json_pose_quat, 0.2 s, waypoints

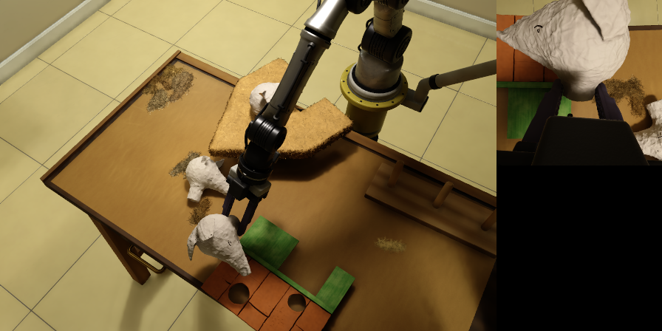R 541 -79 114, 43 -9 -90, -14 -99 3, 38. Camera 872 216 983, -45 -33 -83, -56 83 -3
{"arm": {"position": [0.541, -0.079, 0.114], "rotation": [0.031, 0.972, -0.065, 0.226], "gripper": 0.038}}

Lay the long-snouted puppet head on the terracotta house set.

{"arm": {"position": [0.553, -0.030, 0.099], "rotation": [0.019, 0.972, -0.041, 0.233], "gripper": 0.000}}
